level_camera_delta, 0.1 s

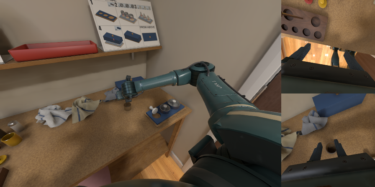R -95 378 484, -21 73 65, 95 1 30, 40. L -460 262 51, 0 100 0, 85 0 52, 110. Base. Head -32 36. Camera 520, 0 58 81, 100 0 0

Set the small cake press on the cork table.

R514494500485497495500 L500500500 B500500500 E501500
